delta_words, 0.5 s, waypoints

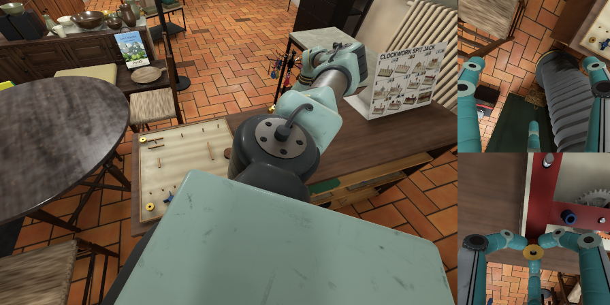R 313 578 684, 1 100 0, -100 1 4, 21, tips 0 -18 131, 17 6 132, -16 11 132. L -458 283 21, 0 100 0, 32 0 95, 142, tips 0 82 147, 71 -41 147, -71 -41 147. Base. Head -71 53. Camera 658, 0 80 60, 100 0 0

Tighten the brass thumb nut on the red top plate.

R away 1 cw 37 close 16t500512493i480494486m517487486 L right 0 tipaway 0 B500500500
